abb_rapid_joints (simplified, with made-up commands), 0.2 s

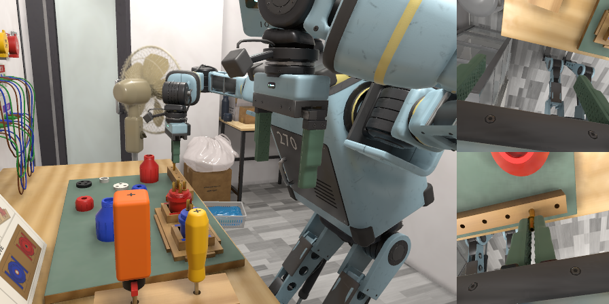R joints 129 70 -107 133 -90 84 -118, 365 -299 88, 0 0 -100, 0 -100 0, 6. L joints 136 71 -83 124 -67 109 -123, 360 332 256, -1 0 -100, 0 -100 0, 110. Torso joints 422. Base. Camera 593 705 383, -37 -90 -25, -93 37 5
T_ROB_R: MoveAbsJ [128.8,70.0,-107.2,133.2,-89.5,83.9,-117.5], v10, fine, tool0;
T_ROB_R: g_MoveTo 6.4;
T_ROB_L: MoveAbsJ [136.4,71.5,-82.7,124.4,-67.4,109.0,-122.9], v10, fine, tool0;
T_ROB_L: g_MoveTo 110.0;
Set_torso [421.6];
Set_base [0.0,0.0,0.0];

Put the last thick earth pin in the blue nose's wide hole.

T_ROB_R: MoveAbsJ [130.0,70.1,-106.0,133.3,-87.7,85.3,-117.7], v80, fine, tool0;
T_ROB_R: g_MoveTo 0.3;
